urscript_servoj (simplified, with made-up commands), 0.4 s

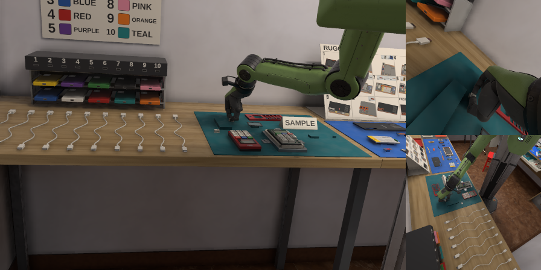R joints 6 28 85 -67 45, 493 -421 0, -5 -4 -100, 73 -68 -1, 1, tips 18 34 106, 19 56 108, 7 44 68, -10 41 60. Torso joints 747. Base. Camera -59 721 355, 48 -82 -31, -85 -52 7
servoj([0.1098, 0.4853, 1.4906, -1.1752, 0.7832])
rq_move(253)
set_thumb([0.018, 0.034, 0.106])
set_index([0.019, 0.056, 0.108])
set_middle([0.007, 0.044, 0.068])
set_ring([-0.010, 0.041, 0.060])
set_torso([0.747])
set_base([0.000, 0.000, 0.0000])

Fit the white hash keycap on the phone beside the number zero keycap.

servoj([0.0841, 0.5232, 1.5917, -1.2490, 0.8093])
rq_move(255)
set_thumb([0.019, 0.038, 0.104])
set_index([0.019, 0.053, 0.106])
set_middle([0.007, 0.045, 0.064])
set_ring([-0.010, 0.042, 0.058])
